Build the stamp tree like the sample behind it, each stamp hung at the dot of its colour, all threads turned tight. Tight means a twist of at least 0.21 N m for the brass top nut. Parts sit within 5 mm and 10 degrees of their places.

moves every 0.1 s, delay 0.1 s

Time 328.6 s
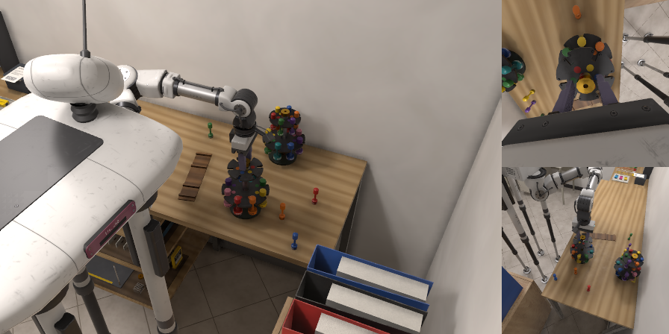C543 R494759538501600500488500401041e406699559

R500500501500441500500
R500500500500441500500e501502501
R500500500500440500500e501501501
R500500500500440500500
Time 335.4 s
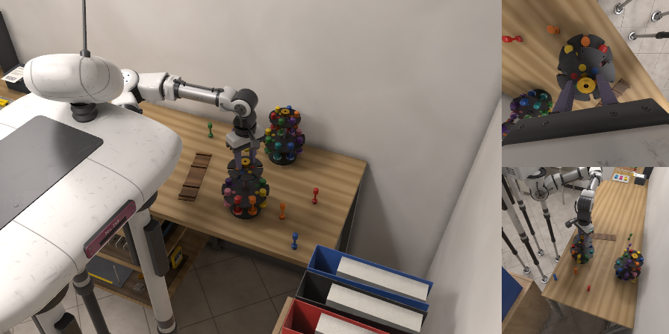C543 R494759539501600499431500427041e406699559

R500500500500441500500
R500500500500441500500e500501500
R500500500500441500500e501501500
R500500500500442500500
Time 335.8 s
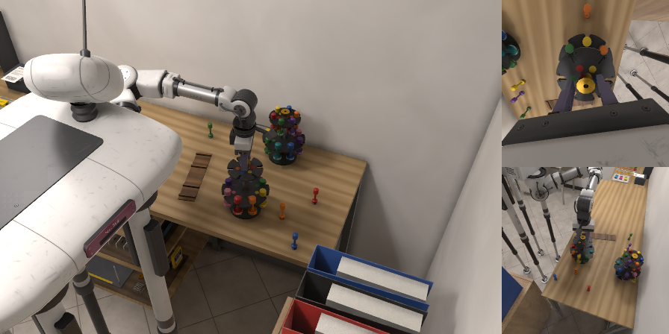C543 R494759538502600501509500400041e406699559

R500500501500442500500e501501501
R500500500500441500500
R500500500499441500500e500505502
R500500500500441500500
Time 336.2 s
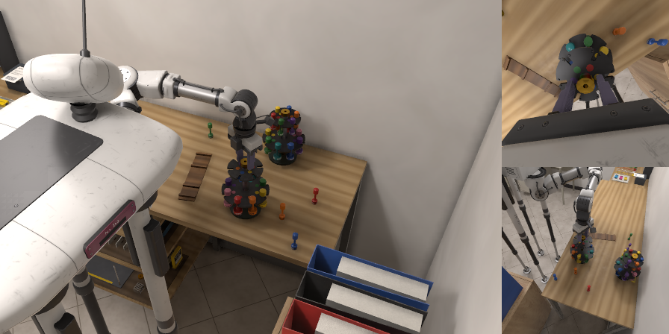C543 R494759539501600501580500440041e406699559

R500500500500441500500e501502501
R500500500500441500500e501501501
R500500500500441500500e500499500
R499500500500443500500e499503501
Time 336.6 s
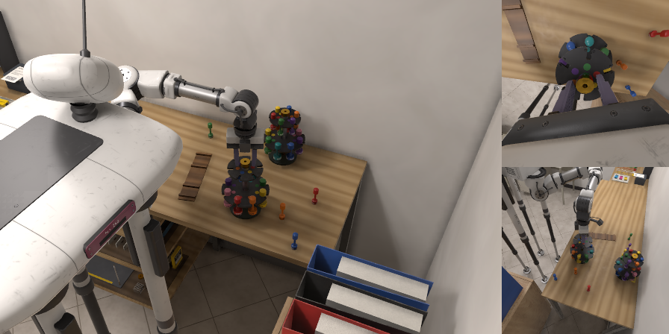C543 R494759539500600501598500519041e407698559

R499500500500452500500
R500500500500463500479
R500500500500477500500
R500500500500490500500
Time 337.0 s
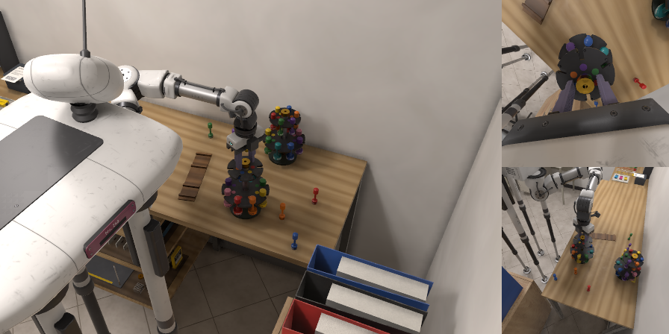C543 R494759539499600501568500574041e407698559

hold
hold
hold
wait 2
R500500501500516500500
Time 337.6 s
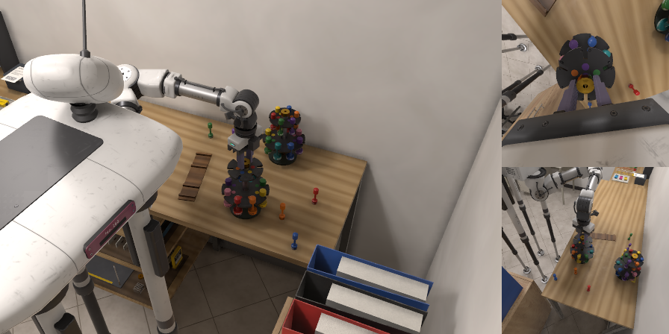C543 R494759538499600501564500576029e407697559

R500500501500534500500
R501500501500548500500e500517506
R501500501500555500500
R501500501500559500500e501517505
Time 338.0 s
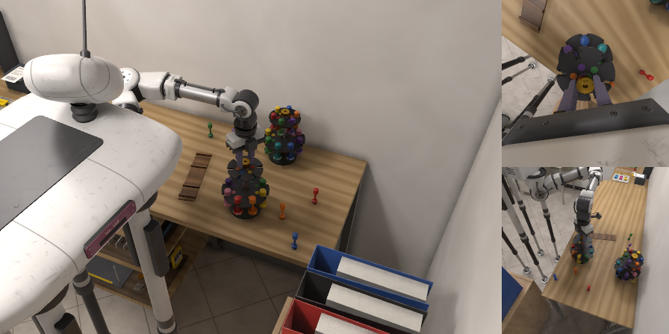C543 R494759539499600501589500546029e407702560

R501500500500560499500
R501500500500560500500
R501500500500560500500e502517504
R501500500500559500500
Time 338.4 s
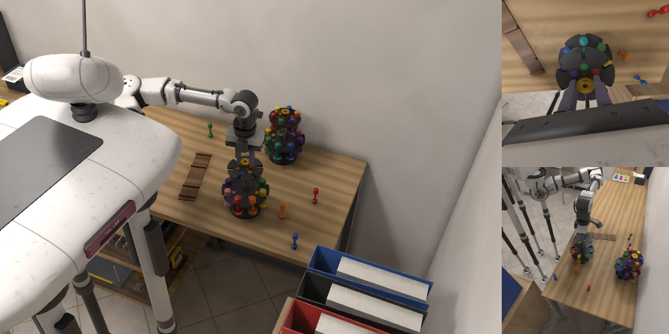C543 R494759539501600501589500455029e408711563

R501500500500559500500
R501500500500559500500e502516503
R500500500500559500500e501508501
R500500500500559500500e498496499
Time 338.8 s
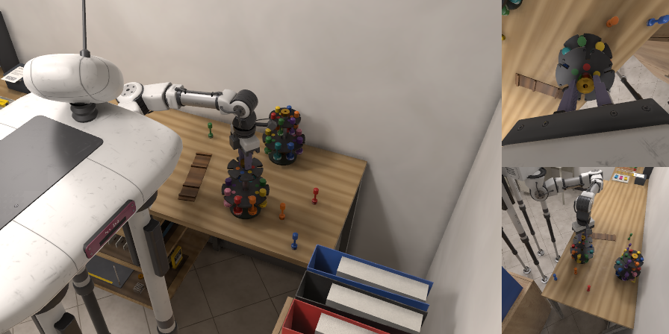C543 R494759538501600501526500403029e409717564

R500500500500559500500e498499500
R500500500500559500500e500505501
R500500500500559500500e500495499
R500500500500559500500e500495499
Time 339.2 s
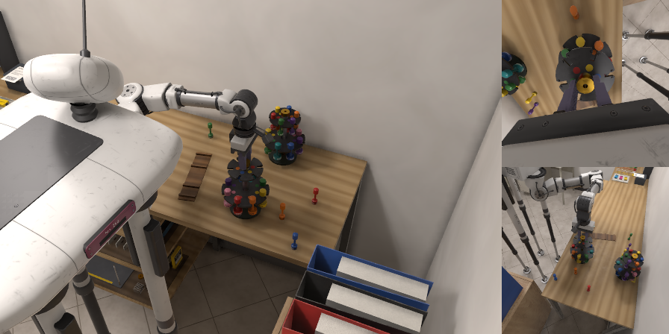C543 R494759538501600500445500417029e408716563

R500500500500559500500
R500500500500559500500e501499500
R500500500500559500500e501494499
R500500500500559500500
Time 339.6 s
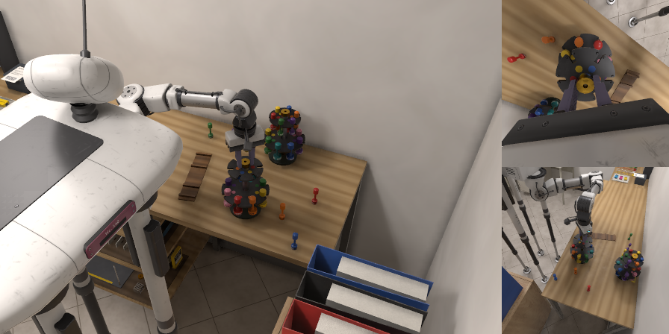C543 R494759538501600499401501485029e408715563

R500500500500559500500e500498500
R500500500500559500500e500492499
R500500500500559500500
R500500500500559500500e501499500
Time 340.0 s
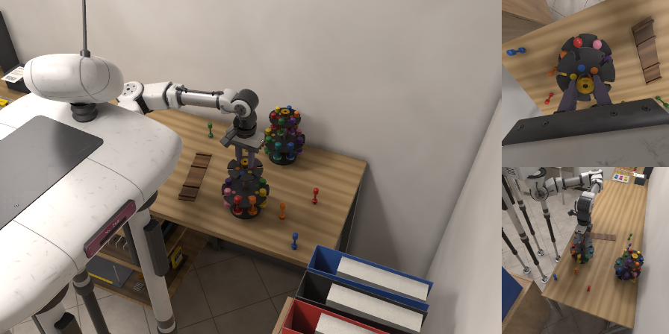C543 R494760538500600499423500564029e409716564

R500500500500557500500e500493499
R500500500500549500500
R500500500500538500512e501505501
R500500500500523500500
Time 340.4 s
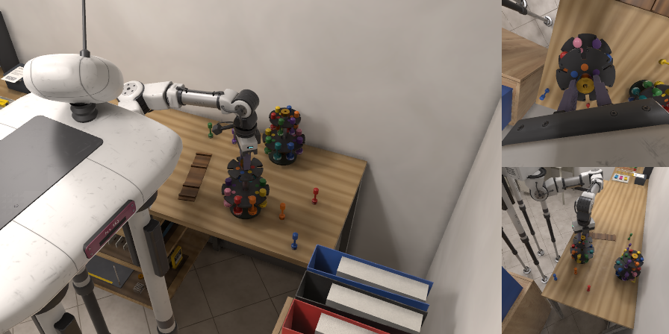C543 R494760538499600500487500599029e409716564

R500500500500510500500
hold
hold
hold
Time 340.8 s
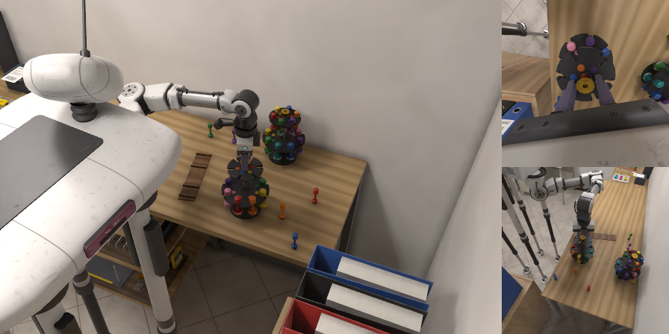C543 R494760538499600500502500600041e409716564

hold
hold
R500500500500484500500
R500500500500466500500e498490498
R500500500500452500500
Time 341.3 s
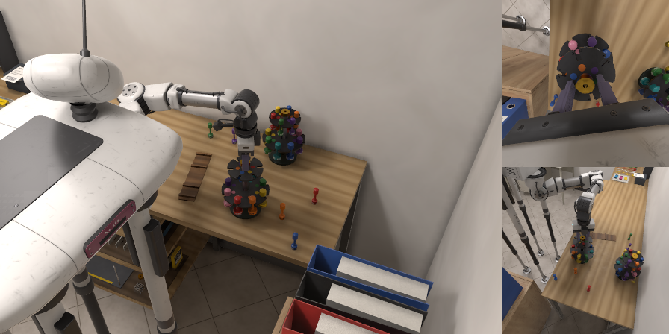C543 R494760538499600500479500598041e409715563

R500500500500445500500e496485497
R500500500500442500500
R500500500500442500500e496483496
R500500500500442500500
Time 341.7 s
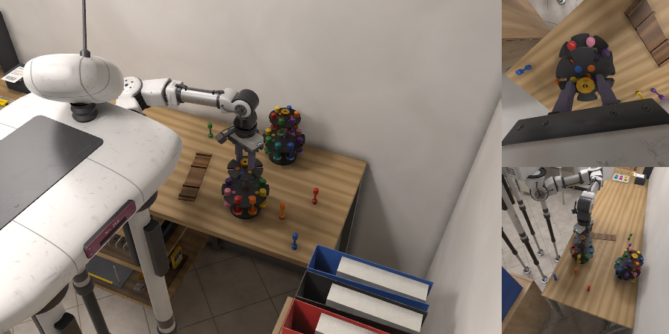C543 R494760538500600499415500553041e408709562

R500500500500442500500e497479494
R500500500500442500500
R500500500500442500500e497481494
R500500500500441500500
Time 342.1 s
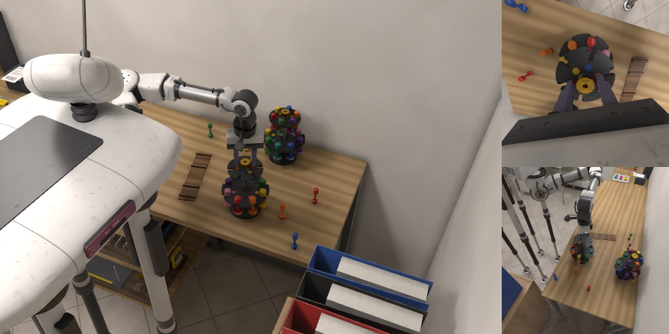C543 R494760538501600499404500473041e406701560

R500500500500441500500e499495498
R501500500500442500500
R501500500500442500500e500505502
R500499500500442500500
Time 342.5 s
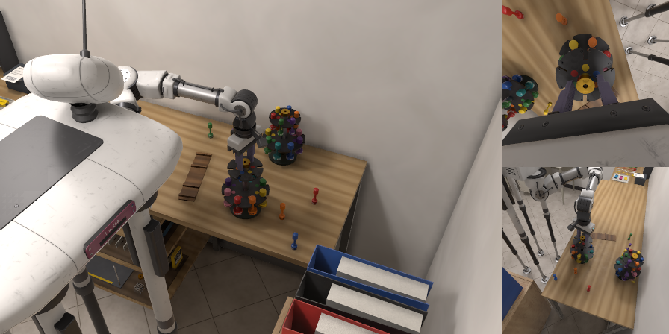C543 R494760538501600500455501411041e406699559

R500500500500442500500
R500500501500441500500e500500500
R500500500500441500500
R500500500500442500500e501506502
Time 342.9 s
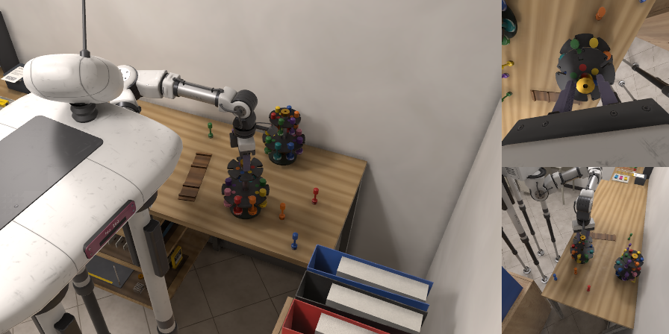C543 R494760538502600501526500404041e406698559

R500500500500442500500
R500500500500442500500e501501501
R500500501500441500500e501499500
R500500500500442499500
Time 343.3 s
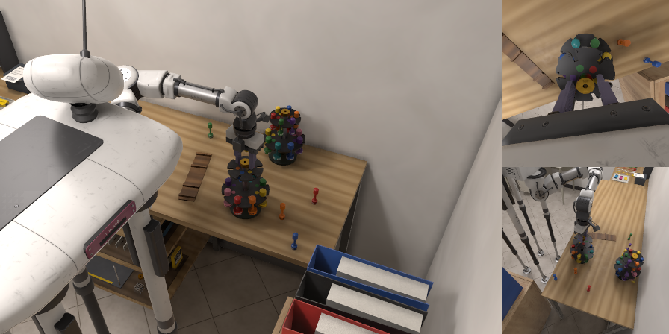C543 R494760539500600502593500464041e407699559

R500500500500442500500e500502501
R499500500500442500500
R500500500500443500500e500506503
R500500500500451500500
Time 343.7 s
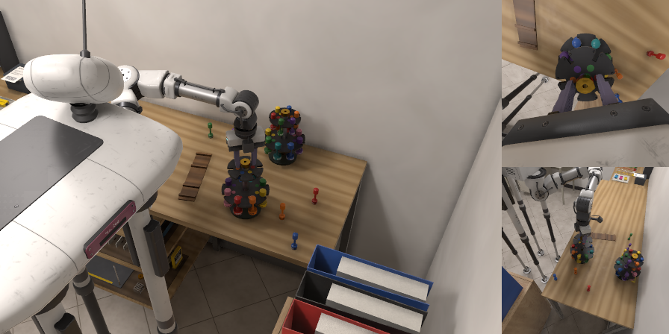C543 R494760539500600502594500535041e407698559

R500500499500462500479
R500500500500477500500
R500500500500490500500
hold
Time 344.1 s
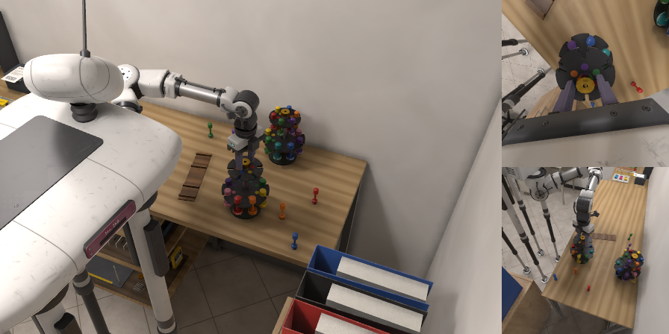C543 R494760538499600501568500573041e407698559

R500500500
hold
hold
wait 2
R500500500500517499500
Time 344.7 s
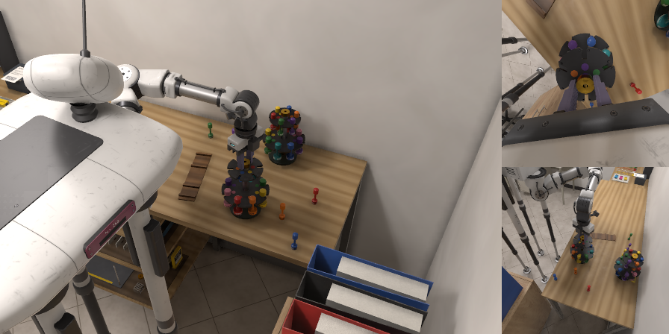C543 R494760538499600501567500574029e407697559

R500500500500534499500
R500500500500548500500
R501500500500554500500e501519506
R501500500500558500500
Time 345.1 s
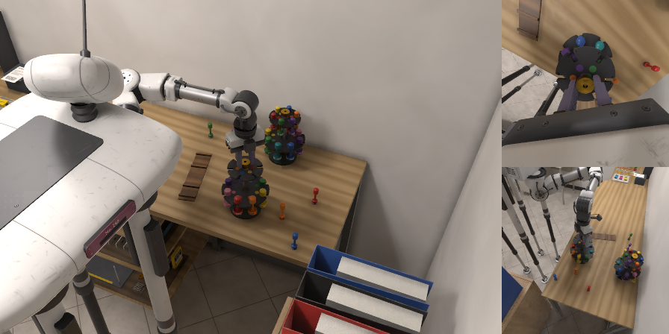C543 R494760538500600501598500522029e407704561

R501500500500558500500e502516504
R501500500500558500500
R501500500500559500500e502515503
R501500500500559500500
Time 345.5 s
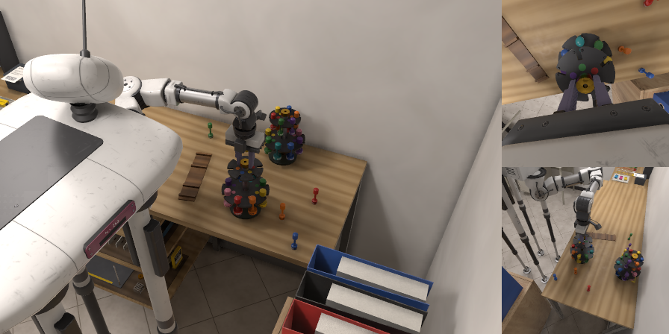C543 R494760538501600501582500442029e408712563

R501500500500559500500
R501500500500558500500e502516503
R501500500500558500500e503507501
R501500500500559500500e499494499
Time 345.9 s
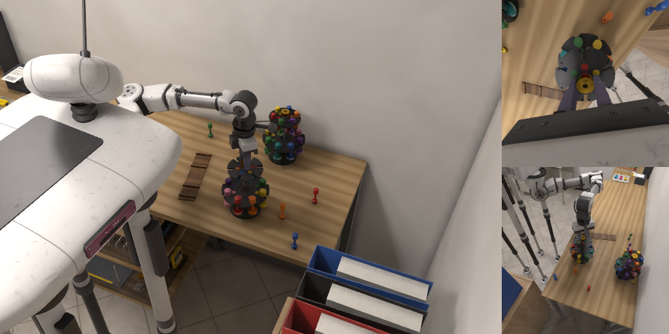C543 R494760538502600500513500401029e408717564

R501500500500559500500
R500500500500558500500e501507501
R500500500500558500500e500495499
R500500500500559500500e500493499
